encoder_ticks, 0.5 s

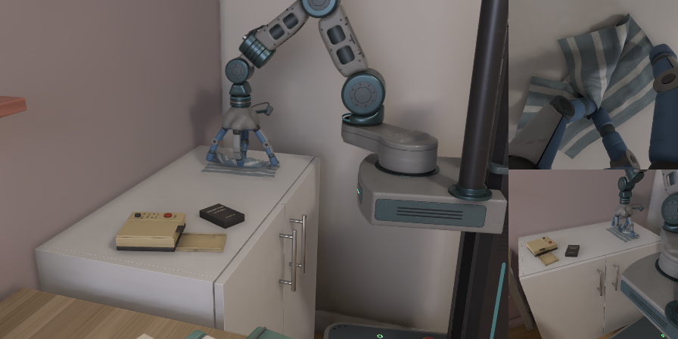R joints 46 -43 20 118 0 42 -91, 514 -140 31, 0 0 -100, 5 100 0, 0, tips 0 -8 159, 97 0 156, 0 10 159, -97 0 156. Torso joints 534. Camera 196 1298 506, 18 -93 -33, -98 -19 -1
2576,1558,2272,3393,2046,2528,1017,0,0,-8,159,97,0,156,0,10,159,-97,0,156,534

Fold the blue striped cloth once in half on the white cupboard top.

2583,1543,2288,3394,2047,2511,1025,0,0,6,151,101,0,154,0,-9,147,-101,0,154,535
